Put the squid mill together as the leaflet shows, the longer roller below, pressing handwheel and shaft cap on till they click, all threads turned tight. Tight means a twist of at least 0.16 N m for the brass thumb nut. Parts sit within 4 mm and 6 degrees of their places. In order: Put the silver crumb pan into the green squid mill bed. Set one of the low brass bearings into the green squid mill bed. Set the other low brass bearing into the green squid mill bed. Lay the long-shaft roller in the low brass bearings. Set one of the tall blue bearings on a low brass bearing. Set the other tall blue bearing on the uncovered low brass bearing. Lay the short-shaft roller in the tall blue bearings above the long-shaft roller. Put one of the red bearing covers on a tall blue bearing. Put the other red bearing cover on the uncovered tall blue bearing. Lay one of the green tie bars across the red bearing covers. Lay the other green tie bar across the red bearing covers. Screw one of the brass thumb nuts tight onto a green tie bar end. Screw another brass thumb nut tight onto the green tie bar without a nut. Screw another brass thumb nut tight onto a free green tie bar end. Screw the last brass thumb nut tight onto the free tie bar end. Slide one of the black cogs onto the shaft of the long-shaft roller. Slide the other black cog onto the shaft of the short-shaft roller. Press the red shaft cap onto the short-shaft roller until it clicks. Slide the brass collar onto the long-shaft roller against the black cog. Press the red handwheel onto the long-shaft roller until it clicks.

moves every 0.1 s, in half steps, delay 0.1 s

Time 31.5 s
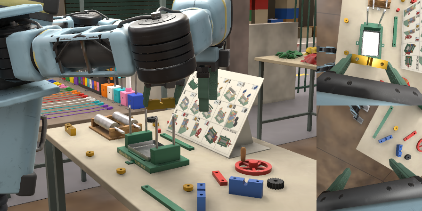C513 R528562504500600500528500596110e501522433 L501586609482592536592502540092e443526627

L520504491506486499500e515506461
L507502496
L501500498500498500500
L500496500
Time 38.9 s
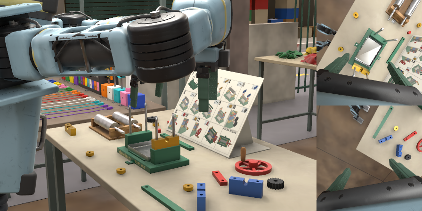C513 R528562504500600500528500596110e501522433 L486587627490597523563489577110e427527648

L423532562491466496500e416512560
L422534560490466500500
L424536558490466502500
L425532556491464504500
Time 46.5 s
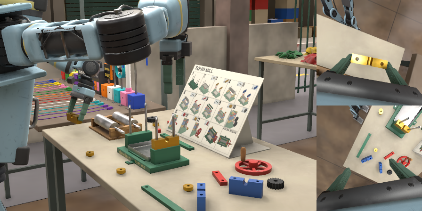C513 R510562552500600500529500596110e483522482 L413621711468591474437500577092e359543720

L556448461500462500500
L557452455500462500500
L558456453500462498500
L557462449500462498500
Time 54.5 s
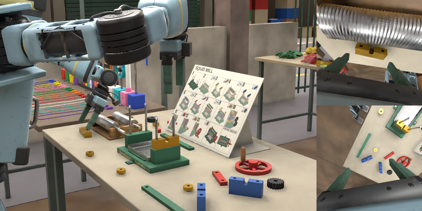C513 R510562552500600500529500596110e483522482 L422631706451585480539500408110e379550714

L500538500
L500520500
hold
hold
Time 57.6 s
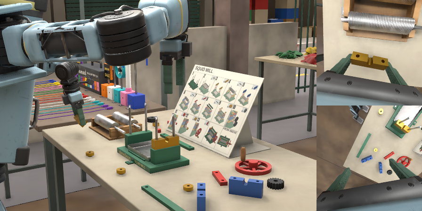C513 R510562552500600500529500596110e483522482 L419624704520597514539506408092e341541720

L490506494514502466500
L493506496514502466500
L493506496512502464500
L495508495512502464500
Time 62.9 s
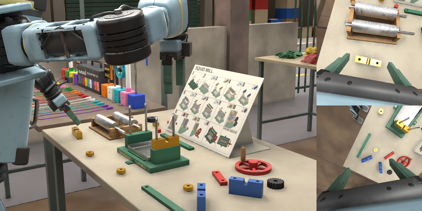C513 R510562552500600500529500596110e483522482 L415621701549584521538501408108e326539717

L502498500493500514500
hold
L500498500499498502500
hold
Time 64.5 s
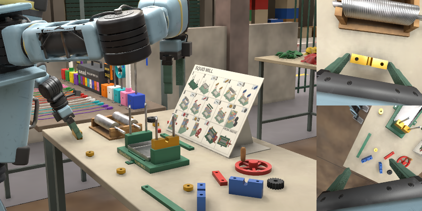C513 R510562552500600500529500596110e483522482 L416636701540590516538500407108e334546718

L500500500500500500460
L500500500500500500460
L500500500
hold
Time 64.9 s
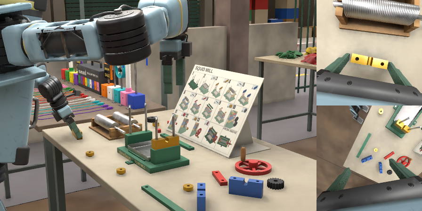C513 R510562552500600500529500596110e483522482 L416636701540590516538500407108e334546718

L500500500500500500460
L500500500500500500460
L500500500500500500490
L500500500500500500490
L500500500500500500490
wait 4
L500484500500498502500
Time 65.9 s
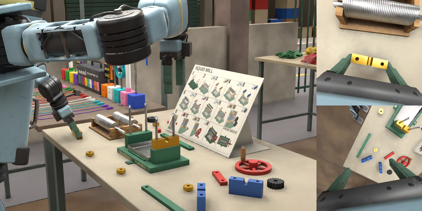C513 R510562552500600500529500596110e483522482 L416636701540590516538500407092e333546718

L502468500501496504500
L508444498502486508500e510480506
L511424493503476514500
L519414487506470517500
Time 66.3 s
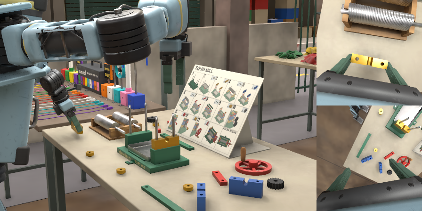C513 R510562552500600500529500596110e483522482 L416627701534592520545503411092e334543719

L524416482507468519500
L534416477506468517500
L536414472508468515500
L540412470509466512500
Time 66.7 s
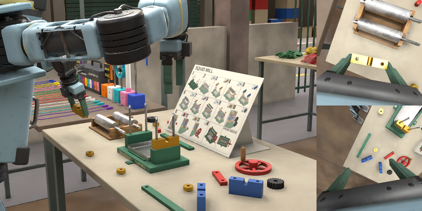C513 R510562552500600500529500596110e483522482 L422610697515594529563514424092e347542720

L543412467511466512500
L547412464511466512500e620468487
L550410461513466509500e621438481
L552408458514464505500e615418472
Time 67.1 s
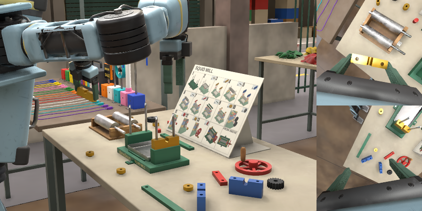C513 R510562552500600500529500596110e483522482 L430592690498592538578525443092e370539719

L551410457513464503500e603406460
L551414455513466503500e593400450
L553414454512468499500e582394441
L554420450512468497500e572396433
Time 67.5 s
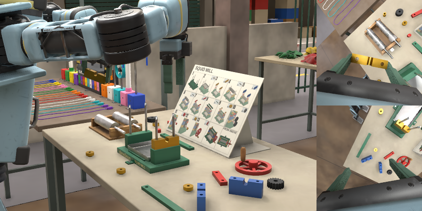C513 R510562552500600500529500596110e483522482 L442573681485588544589531468092e393520711

L557424449511466495500e567400420
L562430443511466493500e558404409
L566440441510468491500e555416398
L573462437509468487500e553434390
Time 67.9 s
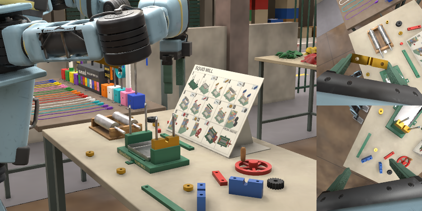C513 R510562552500600500529500596110e483522482 L454558669476585546595530494092e407499694

L577486436509468485500e556468393
L574524443506468484500e559512413
L568558450504468483500e556544435
L556580461503470481500e548556451
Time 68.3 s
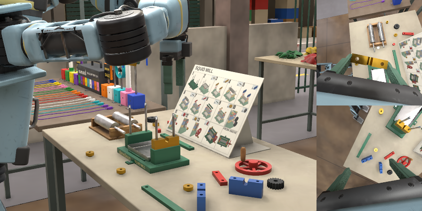C513 R510562552500600500529500596110e483522482 L470559656473586544596520520092e420492672

L544590469503470481500
L535594475501472479500
L530590480499474480500
L521570486498480484500
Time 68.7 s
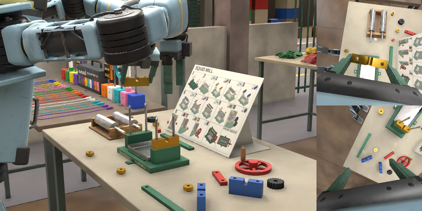C513 R510562552500600500529500596110e483522482 L480578649477589540591505541092e428504664

L511544493498488490500
L503520497499494496500
hold
hold
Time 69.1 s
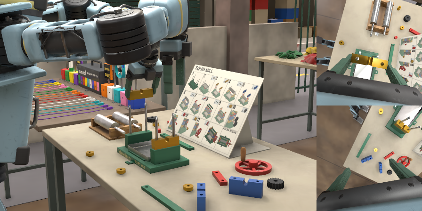C513 R510562552500600500529500596110e483522482 L482587648479591537587500549092e430511663

hold
L496506507
L489514515
L488520519
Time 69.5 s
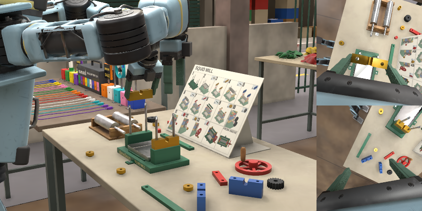C513 R510562552500600500529500596110e483522482 L482588649479591537587500549092e430512664

L488520519
L493520512
L497520503
L500520500
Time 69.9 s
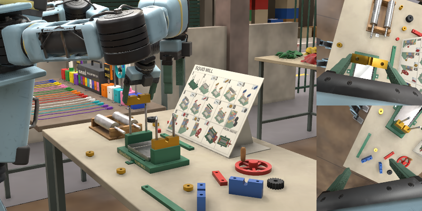C513 R510562552500600500529500596110e483522482 L480593652479591537587500549092e429514667

L500516500
L500508500
hold
hold
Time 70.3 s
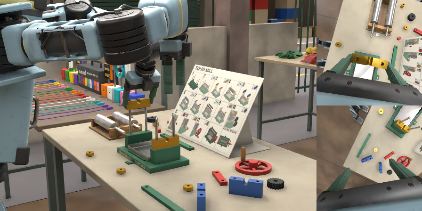C513 R510562552500600500529500596110e483522482 L480596652479591537587500549092e430516667

hold
L498512500
L499530502
L499548502e508528492
L499558502e509534487
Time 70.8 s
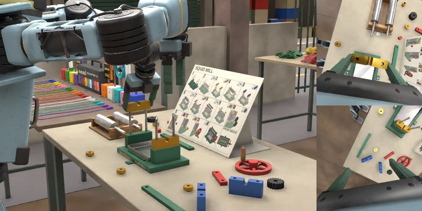C513 R510562552500600500529500596110e483522482 L480599652479591536587501549092e430518667

L498564500e506546492
L498562500e503556497
L498548500
L498534500
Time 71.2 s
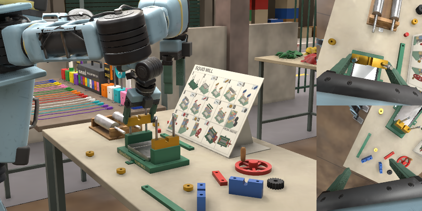C513 R510562552500600500529500596110e483522482 L480613652479591537587500549092e431528665

L498522500
L498518500
hold
L498502500
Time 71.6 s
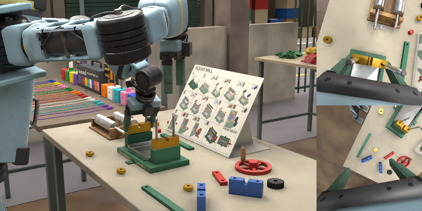C513 R510562552500600500529500596110e483522482 L479619652479591537587500549092e431533665

hold
hold
L500498500
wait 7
L500500500500500500514
hold
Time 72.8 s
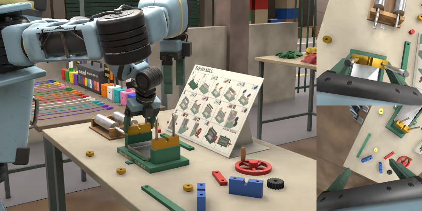C513 R510562552500600500529500596110e483522482 L479619652479591537587500549092e431533664

hold
hold
L500496500
L500484500
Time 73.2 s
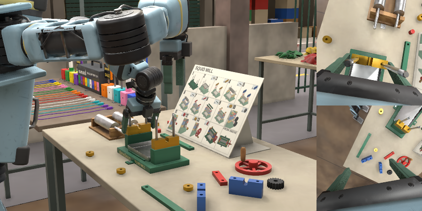C513 R510562552500600500529500596110e483522482 L479619652479591537587500549106e431533664

L498466500
L498442500
L497426505
L489424521495500497500e481440542
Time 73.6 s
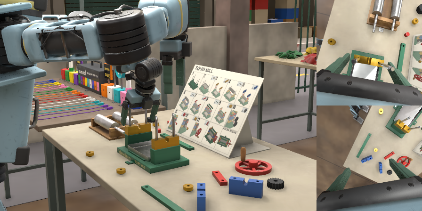C513 R510562552500600500529500596110e483522482 L479610652479591537587500549106e431528667

L475436541489500497460e465440568
L462460565486500493500e450456589
L452488580486498493500e436474600
L447504587486498493500e429486598
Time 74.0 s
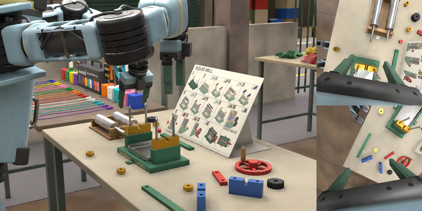C513 R510562552500600500529500596110e483522482 L473598663483594530587500549076e424517680

L445516586484500494500e425496590
L447518585485500491500e419500582
L449524585485500491500e421508571
L449528585486500493500
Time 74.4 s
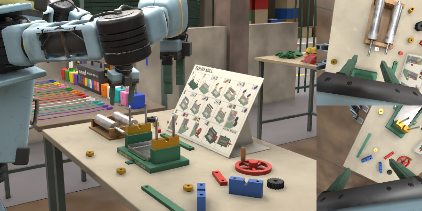C513 R510562552500600500529499596110e483522482 L462601681489598519587500549066e407515700

L449530585486500493500
L451530584486500493500
L453530584486500493500
L457530583486500493500e430520532
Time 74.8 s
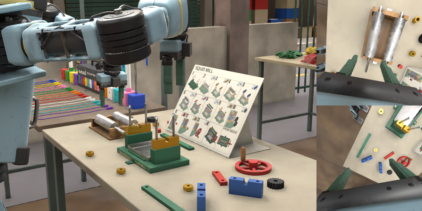C513 R510562552500600500529500596110e483522482 L451608699495600508587501549066e389519713

L463526577488500493500e440516523
L473520558492500494500
L484512537495500497500
L494504516498500499500
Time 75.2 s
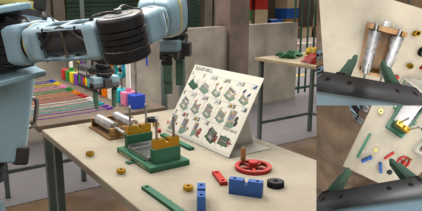C513 R510562552500600500529500596110e483522482 L443613714499600500587500549066e376524718

L499500504
hold
hold
L500512498
L500528498
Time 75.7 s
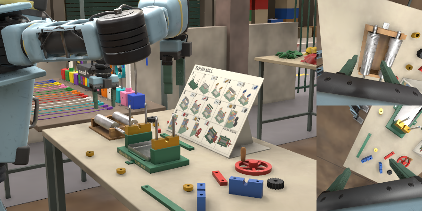C513 R510562552500600500529500596110e483522482 L443613715500600500587500549066e374524719

L502546500
L504558499502500500500
L501560498e521524493
L500552500
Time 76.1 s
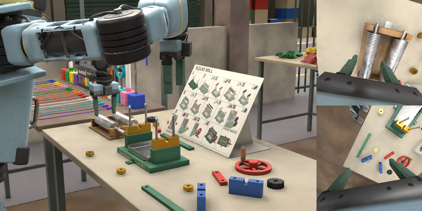C513 R510562552500600500529500596110e483522482 L443622715500600500587500549066e377529718

L500540500
L500530500
L500516500
hold
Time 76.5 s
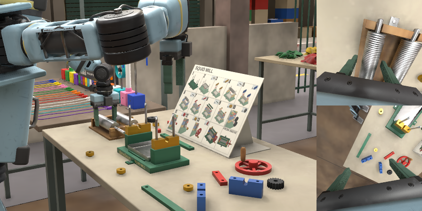C513 R510562552500600500529500596110e483522482 L443632715499600500587500549066e380533717

hold
L500500500500500500460
L500500500500500500460
L500500500500500500460
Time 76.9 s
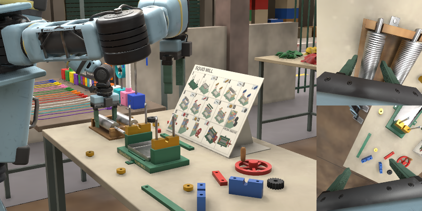C513 R510562552500600500529500596110e483522482 L443632715500600500587500549060e380534717

L500500500500500500460
L500500500500500500490
L500500500500500500490
L500500500500500500490
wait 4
L500482500
L501462498
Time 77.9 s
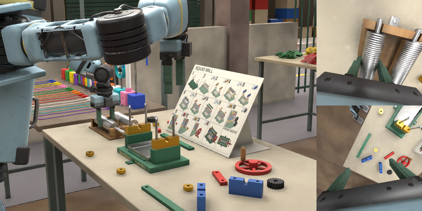C513 R510562552500600500529500596110e483522482 L443632715499600500587500549043e380534717

L511428487
L520404470e497450503
L531404449e513450495
L541418432e530460488
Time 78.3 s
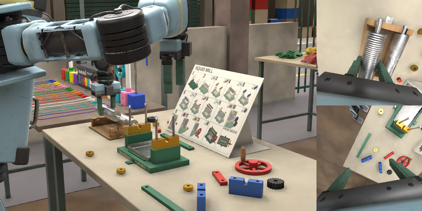C513 R510562552500600500529500596110e483522482 L446617711500600501587500549043e378527718

L546430421e541466482
L547438416e548470478
L551438415e553470473
L550444411e556474468
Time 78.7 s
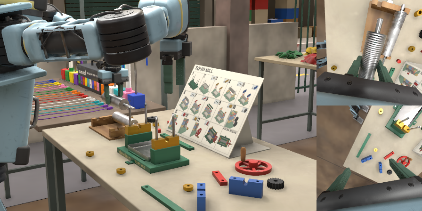C513 R510562552500600500529500596110e483522482 L456603694500600501587500549043e386519714

L550446411e557474463
L552448411498498499500e560474458
L550456409e561482454
L551456407e561482448
